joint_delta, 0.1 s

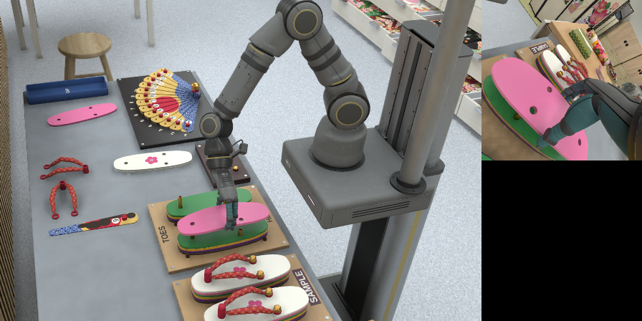R joints 18 26 16 124 51 41 -139, 395 92 84, 11 0 -99, -3 100 0, 76, tips 13 -7 104, 18 81 106, 3 81 105. Torso joints 589. Base. Camera 703 1033 984, -27 -75 -60, -95 31 5

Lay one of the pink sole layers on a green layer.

R500506500498502497497497t500501500i500499500m500499501
